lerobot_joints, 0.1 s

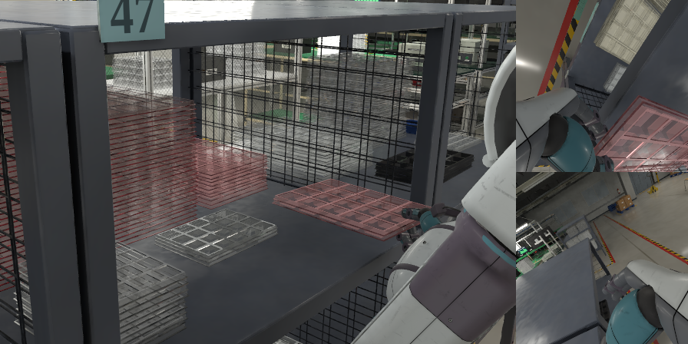R joints 40 144 31 141 -79 100 10, 440 -339 1434, 80 -30 -52, -40 -91 -9, 119, tips 21 -14 152, 30 130 154, 6 130 155. L joints 56 9 -83 128 -15 -91 -124, 469 -243 910, 87 -50 4, -3 2 100, 13, tips 22 -38 153, 33 -71 155, 6 -73 155. Torso joints 448. Camera -20 819 1363, 61 -73 -30, -76 -65 2
{"right_j1.pos": 39.8, "right_j2.pos": 143.7, "right_j3.pos": 31.3, "right_j4.pos": 141.2, "right_j5.pos": -79.1, "right_j6.pos": 100.3, "right_j7.pos": 10.2, "right_grip.pos": 100, "right_thumb_x.pos": 21.3, "right_thumb_y.pos": -13.6, "right_thumb_z.pos": 151.9, "right_index_x.pos": 30.0, "right_index_y.pos": 129.6, "right_index_z.pos": 153.6, "right_middle_x.pos": 5.7, "right_middle_y.pos": 130.2, "right_middle_z.pos": 154.5, "left_j1.pos": 56.4, "left_j2.pos": 9.2, "left_j3.pos": -82.8, "left_j4.pos": 127.9, "left_j5.pos": -15.0, "left_j6.pos": -91.1, "left_j7.pos": -123.8, "left_grip.pos": 11, "left_thumb_x.pos": 22.2, "left_thumb_y.pos": -38.5, "left_thumb_z.pos": 153.1, "left_index_x.pos": 33.5, "left_index_y.pos": -70.8, "left_index_z.pos": 154.5, "left_middle_x.pos": 6.3, "left_middle_y.pos": -72.6, "left_middle_z.pos": 154.7, "t1.pos": 447.6}

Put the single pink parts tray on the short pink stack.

{"right_j1.pos": 39.8, "right_j2.pos": 143.7, "right_j3.pos": 31.3, "right_j4.pos": 141.2, "right_j5.pos": -79.0, "right_j6.pos": 100.3, "right_j7.pos": 10.2, "right_grip.pos": 100, "right_thumb_x.pos": 21.2, "right_thumb_y.pos": -13.5, "right_thumb_z.pos": 151.9, "right_index_x.pos": 30.0, "right_index_y.pos": 129.5, "right_index_z.pos": 153.6, "right_middle_x.pos": 5.7, "right_middle_y.pos": 130.2, "right_middle_z.pos": 154.5, "left_j1.pos": 56.7, "left_j2.pos": 9.1, "left_j3.pos": -82.6, "left_j4.pos": 128.1, "left_j5.pos": -15.0, "left_j6.pos": -91.5, "left_j7.pos": -124.0, "left_grip.pos": 0, "left_thumb_x.pos": 25.3, "left_thumb_y.pos": -73.5, "left_thumb_z.pos": 139.3, "left_index_x.pos": 29.4, "left_index_y.pos": -48.9, "left_index_z.pos": 144.6, "left_middle_x.pos": 6.6, "left_middle_y.pos": -60.4, "left_middle_z.pos": 149.3, "t1.pos": 447.6}
